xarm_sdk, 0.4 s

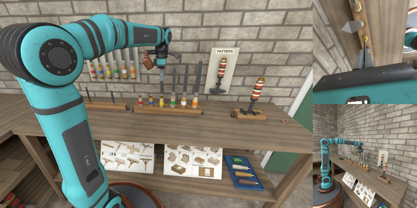R 445 -411 233, 0 -1 -100, -92 40 0, 4. Camera -296 -140 507, 83 -26 -49, -31 -95 -1
arm.set_servo_cartesian([444.7, -411.1, 232.9, -179.8, -0.3, -113.6])
arm.set_gripper_position(28)

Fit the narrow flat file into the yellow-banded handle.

arm.set_servo_cartesian([445.0, -412.1, 243.3, -180.0, -0.1, -113.6])
arm.set_gripper_position(0)
